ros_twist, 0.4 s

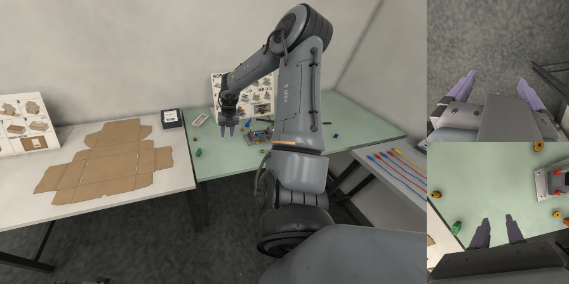R 164 -713 903, -1 0 -100, -98 -20 1, 36. L 487 -49 775, 0 0 -100, 0 -100 0, 94. Base. Head -84 44. Camera 169 -82 1448, 8 -72 -69, -99 -10 0

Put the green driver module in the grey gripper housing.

right_twist: {linear: {x: 0.214, y: 0.110, z: -0.027}, angular: {x: 0.00, y: 0.00, z: 1.67}}
right_gripper: {position: 0.036}
left_twist: {linear: {x: 0.000, y: 0.000, z: 0.000}, angular: {x: 0.00, y: 0.00, z: 0.00}}
left_gripper: {position: 0.094}
cmd_vel: {linear: {x: 0.000, y: 0.000}, angular: {z: 0.000}}
head: {pan: 0.00, tilt: 0.00}
